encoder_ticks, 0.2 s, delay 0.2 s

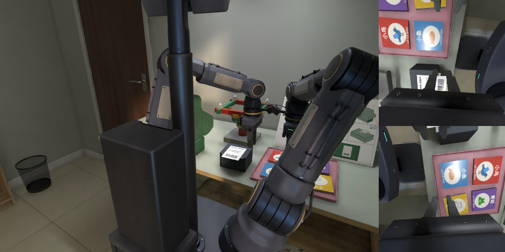R joints -6 15 13 103 -22 69 -64, 407 -163 156, 0 4 -100, 100 3 0, 24. L joints -39 31 -1 92 -15 69 -43, 401 -23 155, 0 -3 -100, -100 -3 0, 24. Torso joints 424. Base. Camera -432 -299 579, 76 53 -37, 56 -83 -4
1984,2216,2192,3225,1799,2838,1316,24,1602,2400,2038,3100,1881,2829,1555,24,424,0,0,2048

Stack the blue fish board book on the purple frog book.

1982,2217,2193,3225,1799,2838,1318,24,1603,2399,2038,3101,1882,2828,1554,24,424,13,-69,2049
